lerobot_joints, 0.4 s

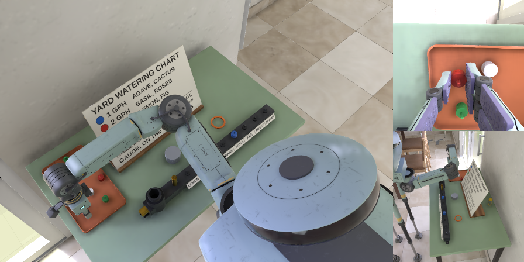R joints 13 109 -88 103 -71 88 -1, 603 318 45, 0 0 -100, 100 1 0, 20. Torso joints 608. Base. Camera 71 308 1160, 40 -35 -85, -66 -75 0
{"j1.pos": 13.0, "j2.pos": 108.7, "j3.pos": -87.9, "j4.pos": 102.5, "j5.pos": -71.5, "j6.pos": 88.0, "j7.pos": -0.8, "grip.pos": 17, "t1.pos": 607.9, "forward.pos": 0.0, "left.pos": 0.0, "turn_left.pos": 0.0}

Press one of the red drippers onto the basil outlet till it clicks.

{"j1.pos": 26.7, "j2.pos": 110.3, "j3.pos": -81.7, "j4.pos": 113.0, "j5.pos": -68.2, "j6.pos": 89.4, "j7.pos": -2.7, "grip.pos": 0, "t1.pos": 607.9, "forward.pos": 0.1, "left.pos": -0.3, "turn_left.pos": 0.0}
